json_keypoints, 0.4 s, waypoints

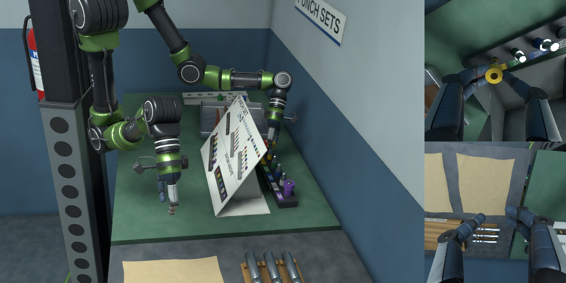R 307 -478 1098, 0 0 -100, -37 93 0, 34, tips 0 -26 146, 12 25 147, -12 25 147. L 604 128 934, -1 0 -100, -24 -97 0, 21, tips 0 19 146, 12 -19 147, -12 -19 146. Base. Camera 453 -1310 1798, -5 85 -52, 100 8 4
{"right": {"points": [307.1, -478.1, 1217.8, 316.8, -503.4, 1097.9, 296.7, -453.3, 1097.8], "thumb": [0.0, -26.0, 145.5], "index": [11.5, 25.0, 146.6], "middle": [-11.5, 25.3, 146.5]}, "left": {"points": [604.7, 128.0, 1054.0, 599.1, 108.2, 934.0, 609.0, 148.0, 933.9], "thumb": [0.0, 19.2, 145.7], "index": [11.5, -19.2, 146.8], "middle": [-11.5, -18.6, 146.2]}, "base": [0.0, 0.0, 0.000]}

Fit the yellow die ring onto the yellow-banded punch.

{"right": {"points": [307.1, -478.1, 1217.8, 316.9, -503.7, 1097.8, 296.7, -453.2, 1097.8], "thumb": [0.0, -26.2, 145.8], "index": [11.5, 25.3, 146.8], "middle": [-11.5, 25.6, 146.7]}, "left": {"points": [604.4, 128.7, 1047.6, 600.7, 116.2, 927.6, 606.9, 141.4, 927.6], "thumb": [0.0, 8.0, 142.2], "index": [11.5, -9.2, 143.8], "middle": [-11.5, -9.8, 143.2]}, "base": [-0.1, 0.1, 0.000]}
